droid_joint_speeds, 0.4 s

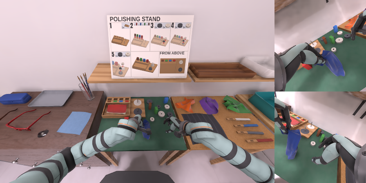R joints 11 53 -28 135 51 -74 86, 380 -168 123, 0 42 -91, 100 1 0, 24, tips 13 14 105, 13 64 105, 5 37 62. L joints 35 18 -52 122 42 -110 112, 389 -30 128, 0 -34 -94, -100 -1 0, 0, tips 13 -36 105, 13 -48 105, 5 -38 53. Torso joints 251. Base. Head 0 37. Camera 140 -1 642, 72 0 -69, 0 -100 0

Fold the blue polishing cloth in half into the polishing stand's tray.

[-0.02, -0.08, -0.06, -0.04, -0.10, 0.02, -0.02, 0.70, 0.000, 0.000, 0.000, 0.000, 0.000, 0.000, 0.000, 0.000, 0.000, -0.17, 0.25, -0.09, 0.02, -0.23, 0.40, -0.12, 1.00, 0.000, 0.000, 0.000, 0.000, 0.000, 0.000, 0.000, 0.000, 0.000, 0.000, 0.000, 0.000, 0.000, 0.00, 0.00]
